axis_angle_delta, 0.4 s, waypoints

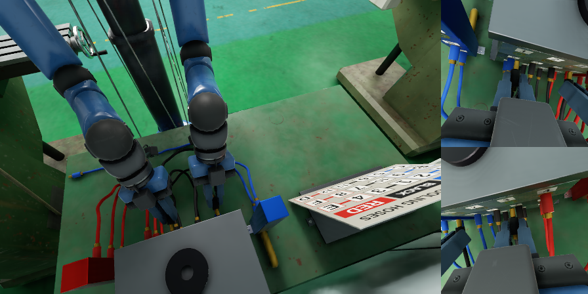R 633 16 184, 49 16 -86, 1 -98 -18, 16. L 630 132 184, 51 -15 -85, 1 -98 18, 15. Base. Camera 764 126 667, -48 12 -87, 29 96 -4

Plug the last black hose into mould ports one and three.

right position: 1.1 0.0 0.0; rotation: -0.56 -0.44 -0.70 0.7; gripper: 0.0
left position: 1.2 -0.1 0.0; rotation: 0.00 0.03 -1.00 0.5; gripper: 0.0
